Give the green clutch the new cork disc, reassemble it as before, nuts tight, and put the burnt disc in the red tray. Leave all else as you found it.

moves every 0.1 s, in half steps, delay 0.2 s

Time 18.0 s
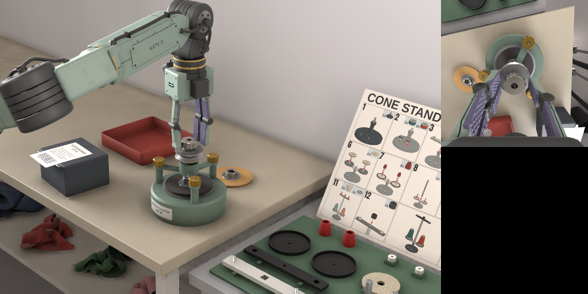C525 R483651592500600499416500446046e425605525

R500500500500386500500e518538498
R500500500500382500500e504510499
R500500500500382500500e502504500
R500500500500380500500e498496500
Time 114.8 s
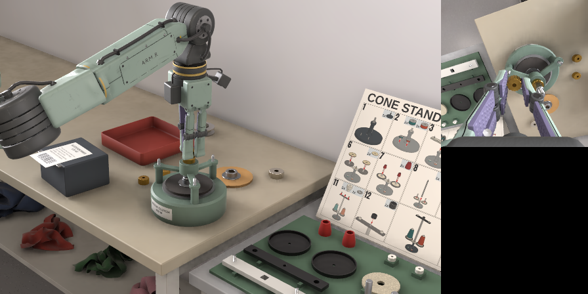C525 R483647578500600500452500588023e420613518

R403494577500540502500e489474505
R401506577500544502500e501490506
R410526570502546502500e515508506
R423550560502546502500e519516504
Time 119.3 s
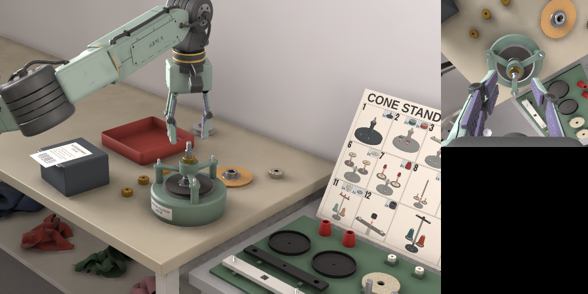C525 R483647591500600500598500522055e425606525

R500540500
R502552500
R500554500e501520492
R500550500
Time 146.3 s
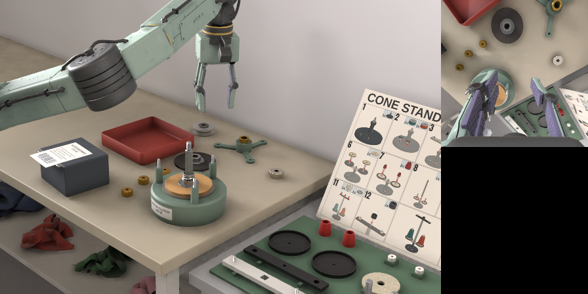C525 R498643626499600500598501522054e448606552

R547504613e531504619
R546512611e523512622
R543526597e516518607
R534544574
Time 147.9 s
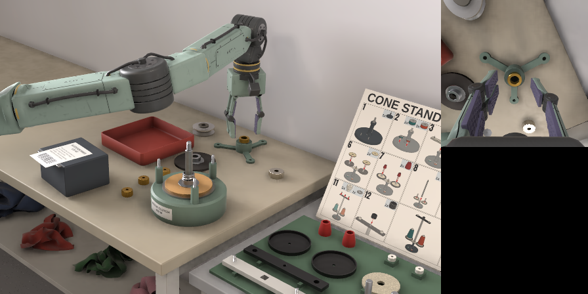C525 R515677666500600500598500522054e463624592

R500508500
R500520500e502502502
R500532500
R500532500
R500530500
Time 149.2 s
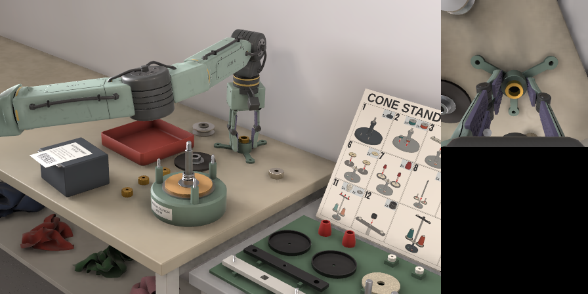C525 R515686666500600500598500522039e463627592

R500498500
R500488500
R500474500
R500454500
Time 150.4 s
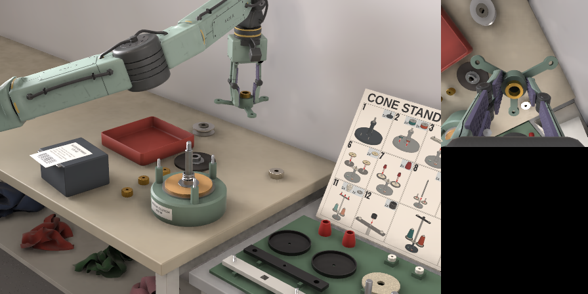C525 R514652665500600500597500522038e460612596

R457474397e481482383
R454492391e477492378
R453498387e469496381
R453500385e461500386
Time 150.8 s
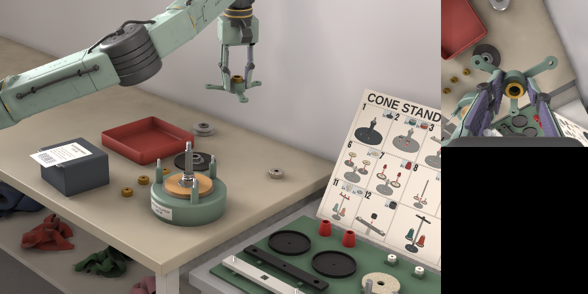C525 R509641652501600500598499522038e456605578

R451500387e456504393
R451502387e449506396
R454502389e444508404
R453502387e438510407
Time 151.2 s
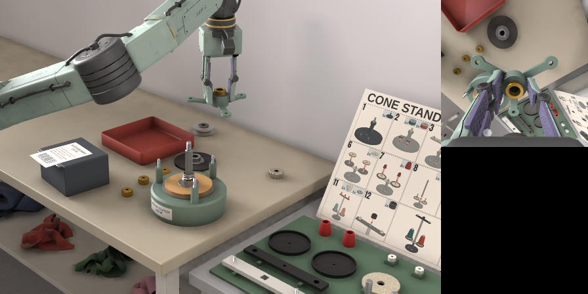C525 R498640625501600500598499522038e448604553

R454502393e437514415
R461504412e445514434
R471510431e455516449
R482518456
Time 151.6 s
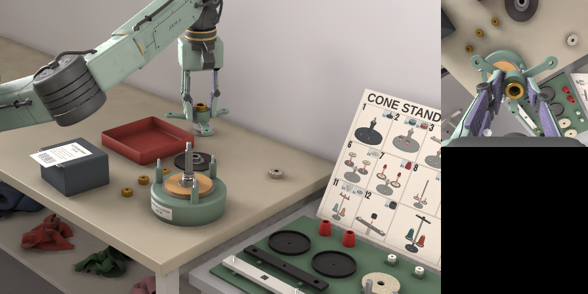C525 R488640602501600500598499522038e435606533

R491524479
R497518494
hold
R500498500500502500500
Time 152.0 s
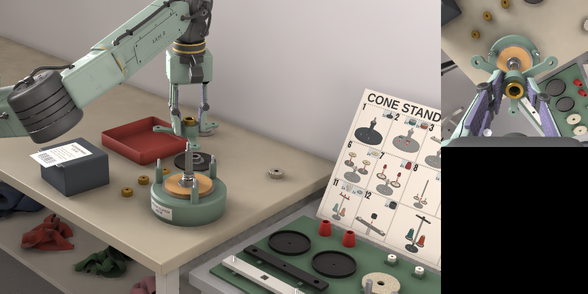C525 R483644592500600500598500522038e428610525

R500498500
hold
R500500500
R500506500
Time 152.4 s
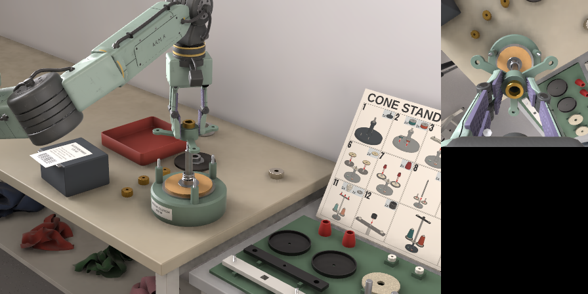C525 R483644592500600500598500521038e428610525

R500514500
R500520500
R500520500
R500520500
R500520500e498504496
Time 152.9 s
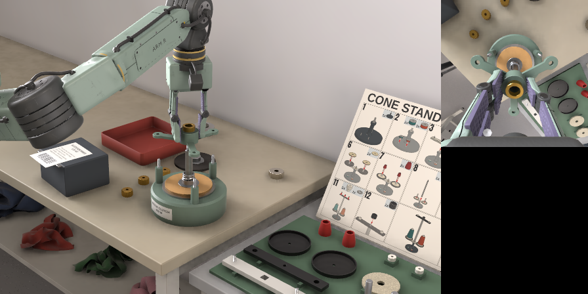C525 R483647592500600500598500521038e428612525

R500520500
R500516500
hold
hold
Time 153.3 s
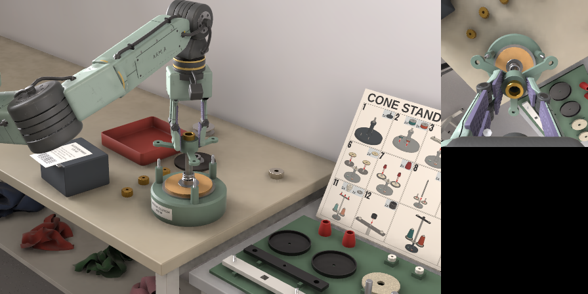C525 R483652592500600500598500521038e428614524

hold
R500510500
R500522500
R500528500
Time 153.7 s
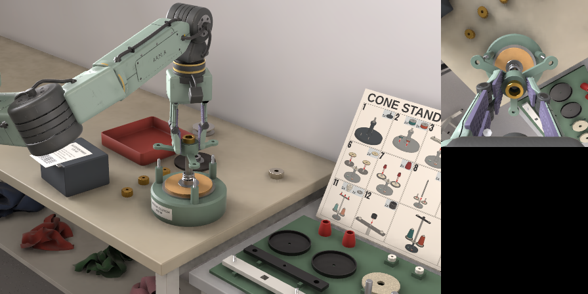C525 R483653592500600500598500521038e428614524

R500526500
R500522498
R500520500
R500518500e498504496
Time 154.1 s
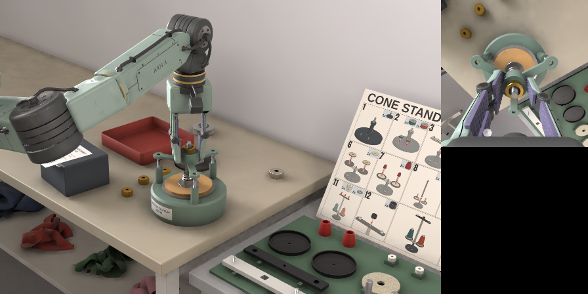C525 R483658592500600500598500521038e429617523

R500518500e498500498
R500516498
R500514500
R500508500
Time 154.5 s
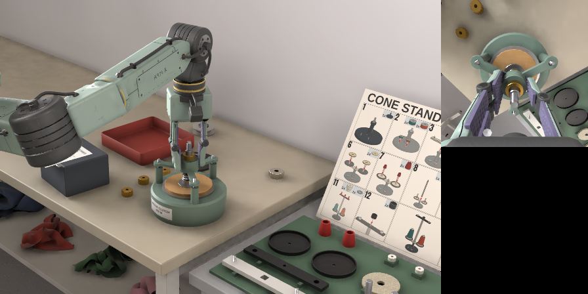C525 R483663592500600500598500521038e428619522

hold
hold
R500502500500500500516
hold
hold
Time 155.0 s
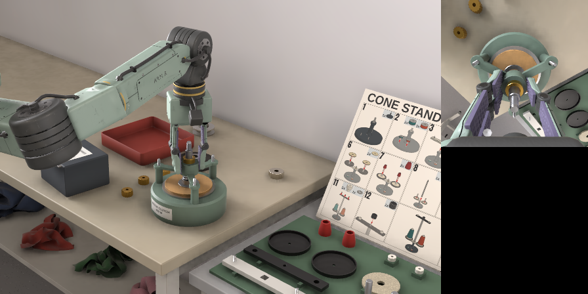C525 R483664592500600500598500521038e428620522

hold
hold
hold
R500492500
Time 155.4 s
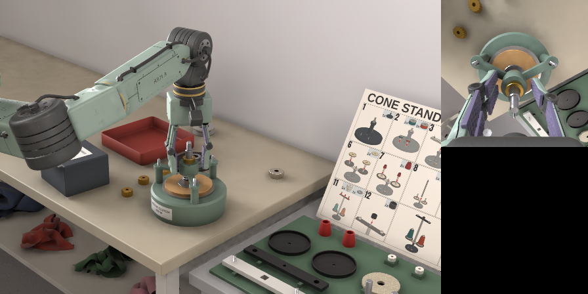C525 R483665592500600500598500521055e428620522

R500478500
R500460500
R500442500
R498430500500498500500e498460512
R499426504
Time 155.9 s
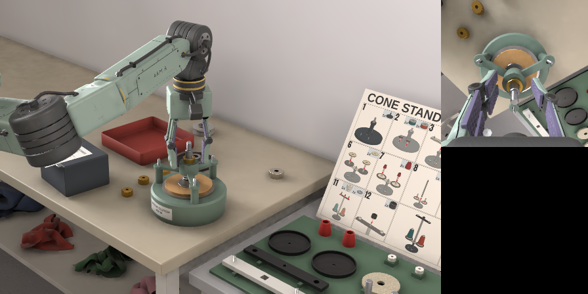C525 R483660592500600500598500521055e428618522

R492438519500492500483
R483460542500484500500
R473480572498472500500e528484533
R462492598498460500500e542486547
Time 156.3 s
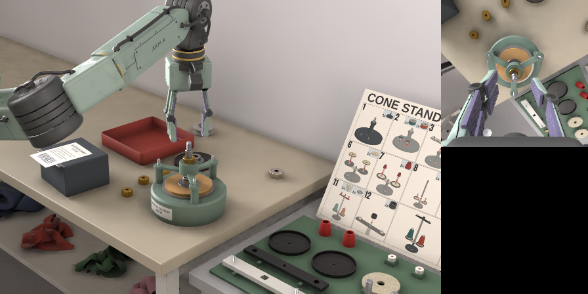C525 R483645593500600501597500524054e429611525

R455504610500446500500e551496556
R455514610500436502500e556508559
R462528596500428502500e553522556
R471544572502424500500e537520540
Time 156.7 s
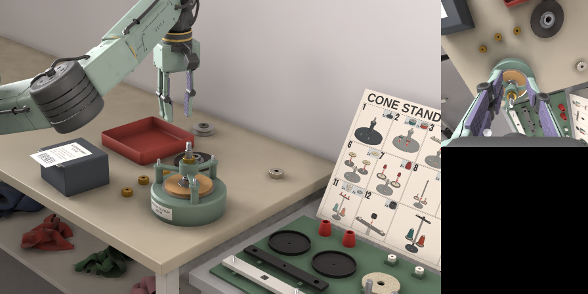C525 R475643612501600499586500551038e437608535

R482558549502422500500e521518520
R489566528502422500500e517532508
R494572513500426502500e518552500
R499572504500432500500e515560494
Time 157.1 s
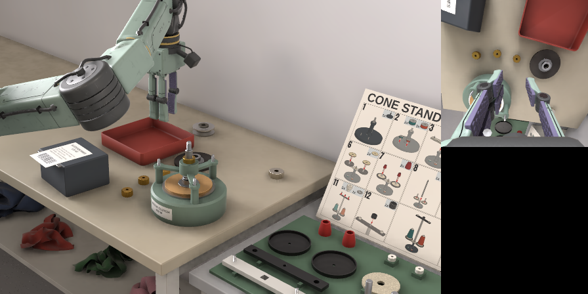C525 R469652628501600500547500588038e446612544

R500574502502438500500e511560493
R500574500502450500500e507554495
R500564500500466500500e503540492
R500548500500478500500
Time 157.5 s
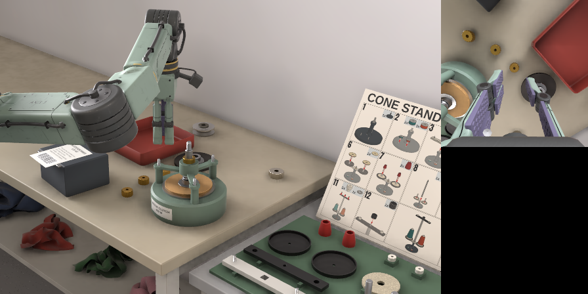C525 R468667630500600500497500600038e449623544

R500528498500488500500
hold
R500502500
hold
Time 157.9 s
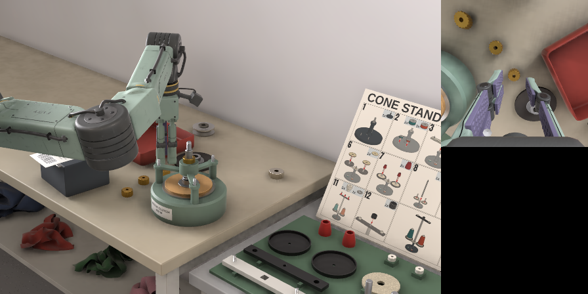C525 R468678630500600500478500598038e450630543

hold
R500508500
R500520500
R500530500
R500534500
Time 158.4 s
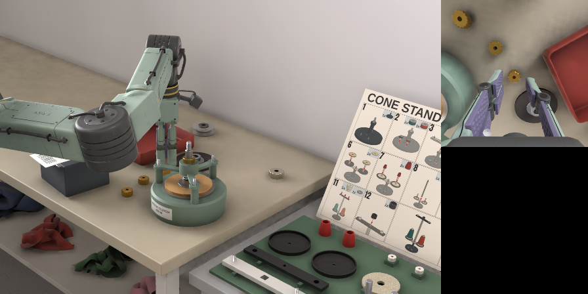C525 R468680630500600500478500598038e450631543

R500530498
R500522500
hold
R500504500
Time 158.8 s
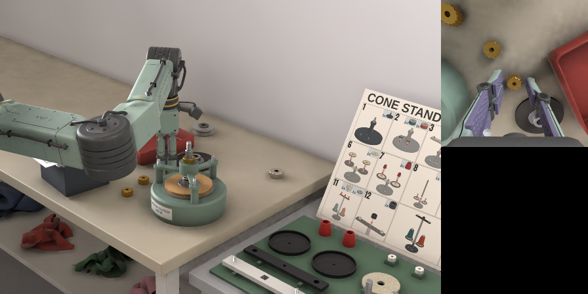C525 R468686630500600500478500598038e450635542

R500500500
R500500500500500500478
hold
hold
hold
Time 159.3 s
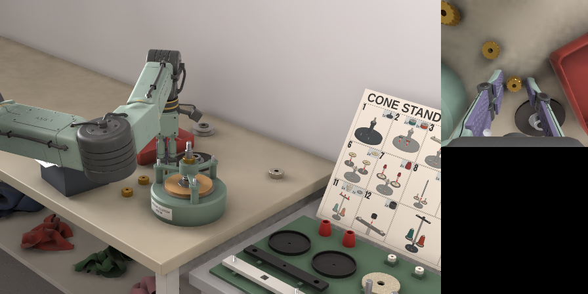C525 R468687630500600500478500598037e450636542

hold
hold
hold
hold
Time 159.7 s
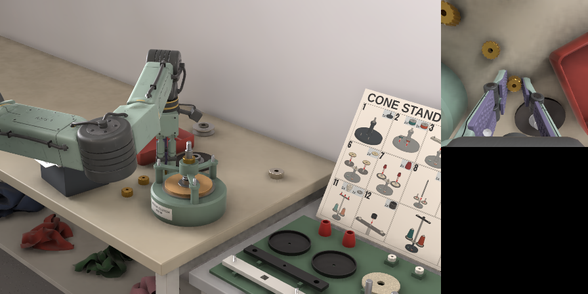C525 R468687630500600500478500598024e450636542

R500494500500500500490
R500484500
R500466500500498500500e498474498
R500450500500496500500
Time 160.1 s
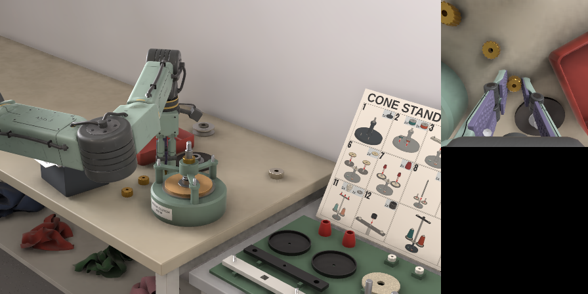C525 R468686630500600500478500598023e450635542

R500428498500492500500
R501406496500488500500e493438505
R513398488500484500500e484420500
R529404472500478500500e477430491
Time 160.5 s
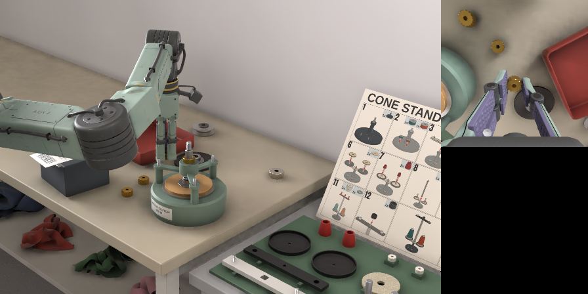C525 R468674630500600501474500597023e449630543

R549428454500474502500e469444482
R566456435498470500500e473470475
R577478424498470500500e481500474
R581494421500472500500e489518477
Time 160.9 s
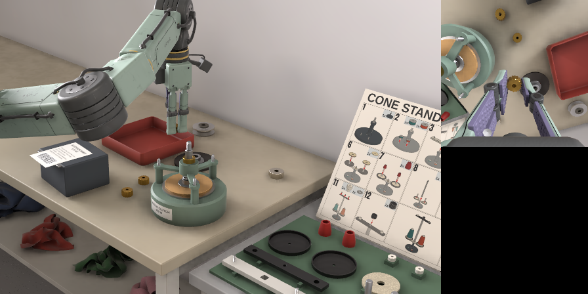C525 R476656623500600501458499591023e445615541

R573504426500476498500e491522479
R561510440500482498500e494518485
R539518461498488498500
R520526481498492498500
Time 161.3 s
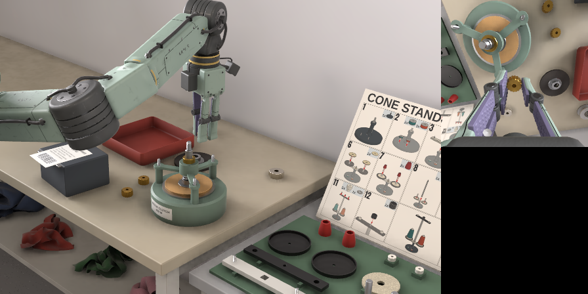C525 R492654607500600501441499581023e442617536

R507522495500494498500
hold
R500502500
hold
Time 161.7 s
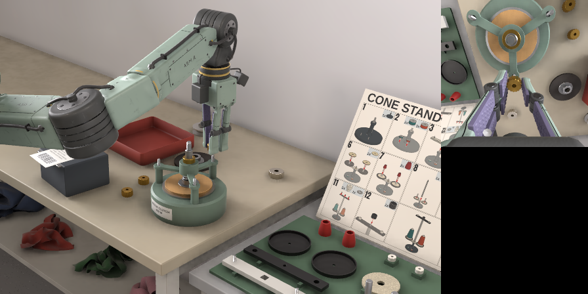C525 R496658603500600500436500577023e441620534

hold
R500508500500490500500
R500514500500480500500
R500518500498484500500
R500516500
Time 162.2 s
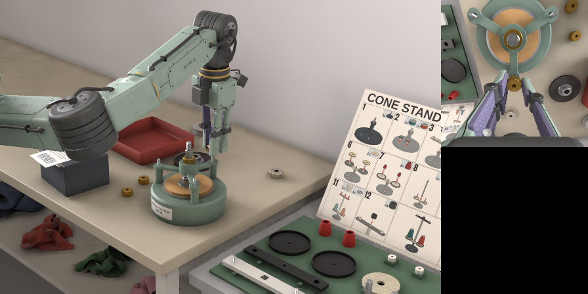C525 R496659603500600500434500576023e441621534

R500516500
R500516500e498504496
Re498502496
R500502500
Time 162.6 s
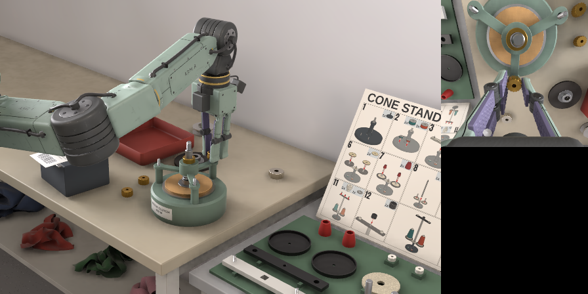C525 R496663603500600500429500571023e442624534

hold
hold
R500502500500538500500e498492500
R500502500500578500500
R500502500500600500500e492480497
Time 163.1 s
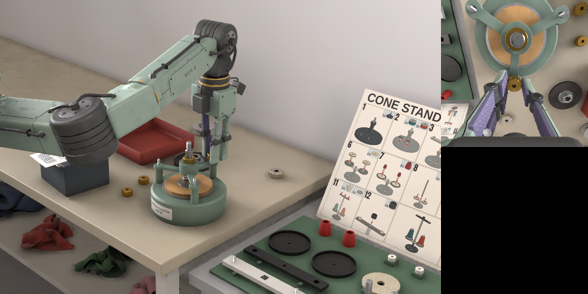C525 R496664603500600500429500571023e442624534

R500502500500610500500
R500502498500616500500e490474497
R500502498500616500500
R500502498500618500500e490472499
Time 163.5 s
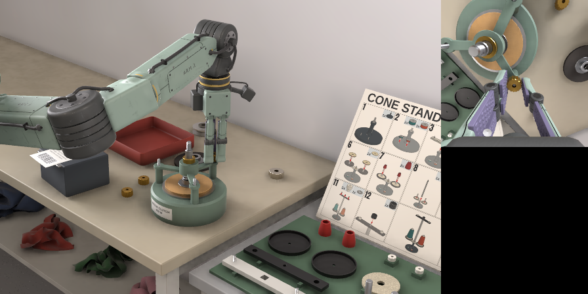C525 R496664603500600500489500599023e441620534

R500502498500616500500
R500502498500614500500e490470501
R500502498500614500500
R500502498500616500500e488466503
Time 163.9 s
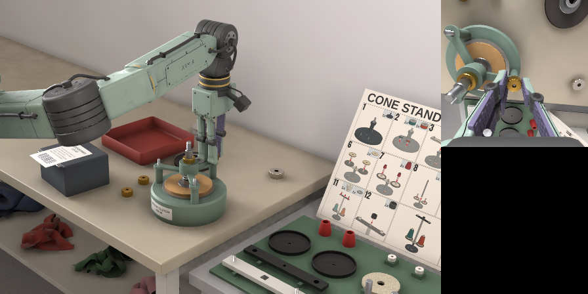C525 R496664603500600500568500573023e439615534

R500502498500618500500e492482501
R498502498500616500500e498498500
R498502498500616500500
R498502500500616500500e502506498
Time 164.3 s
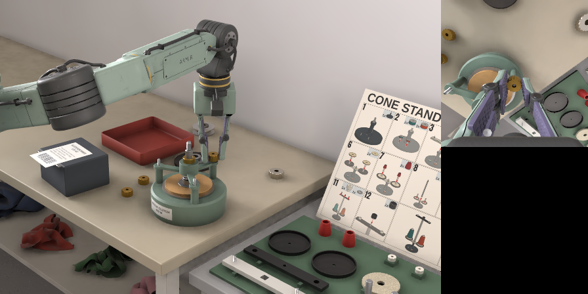C525 R496664603500600500600500497023e437609534

R498502500500614500500
R498502500500614500500e502504500
R498502500500614500500
R500502500500614500500
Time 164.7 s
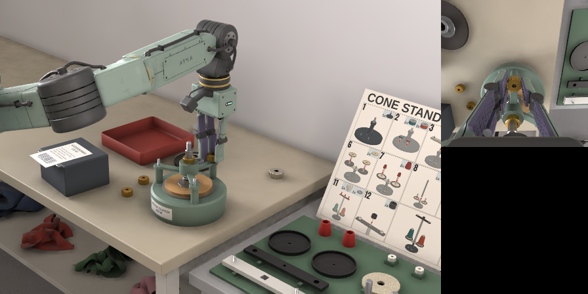C525 R496664603500600500562500422023e437609534

R500502500500616500500e502506500
R500502500500616500500
R500502500500616500500e502504500
R500502500500616500500
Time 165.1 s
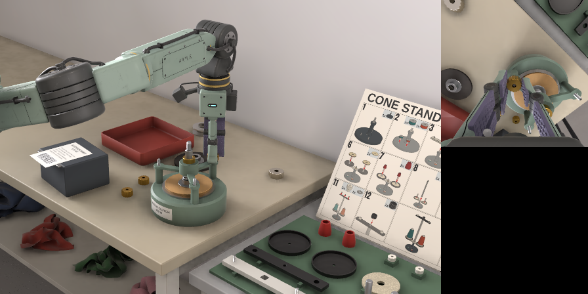C525 R496664603500600500493500400023e437609534

R500502500500616500500e500500500
R500502500500616500500e502508498
R500502500500614500500
R500502500500596500500
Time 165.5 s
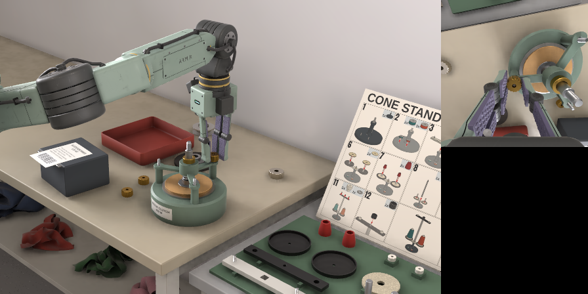C525 R496664603500600500414500449023e437608535

R500502500500574500500
R500502500500542500500
hold
hold
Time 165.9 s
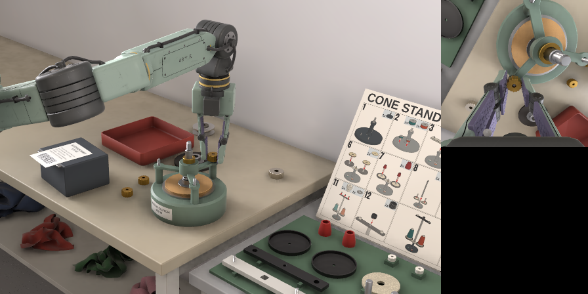C525 R496664603500600500401500517023e437607535

R500502500500500500500
hold
R500502500500494500512
R500502500500462500500e502508498
R500502500500426500500
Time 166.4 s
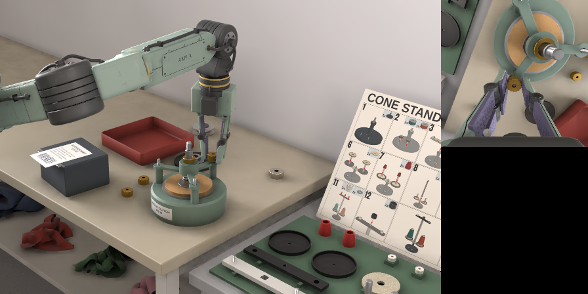C525 R496664603500600500403500524023e436607535

R500500500500404500500e507524495
R502500500500394500500
R500498500500388500500e510528497
R500500500500386500500
